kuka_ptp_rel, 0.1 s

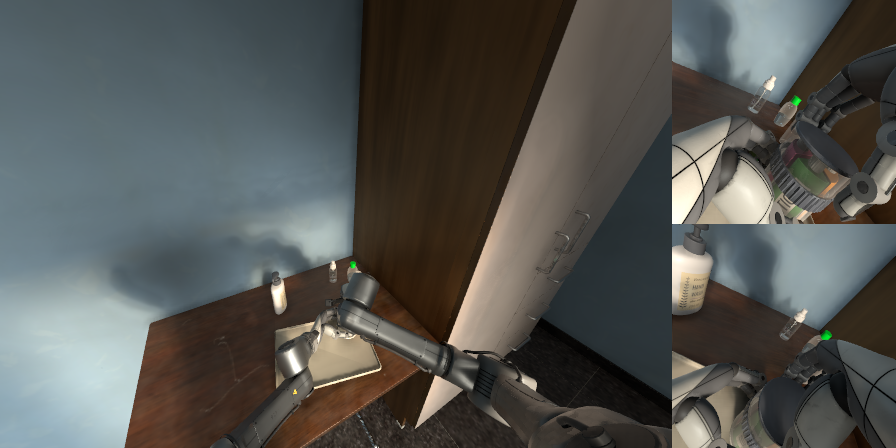R joints 24 35 -36 110 12 -86 61, 628 -256 104, -1 2 -100, 96 -26 -1, 82, tips 11 2 134, 25 100 135, 7 101 135, -11 101 132. L joints 36 -4 -56 46 -19 8 124, 630 -257 45, -10 -93 -34, -99 11 0, 61, tips 12 -12 134, 25 -88 135, 6 -90 135, -11 -88 131. Torso joints 787. Base. Camera 141 -34 743, 82 -30 -48, -35 -94 0

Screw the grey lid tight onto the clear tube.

R: PTP_REL {A1 0.54, A2 3.50, A3 -0.52, A4 0.15, A5 7.18, A6 6.06, A7 -9.30}
R: GRIP(81.6)
L: GRIP(46.1)
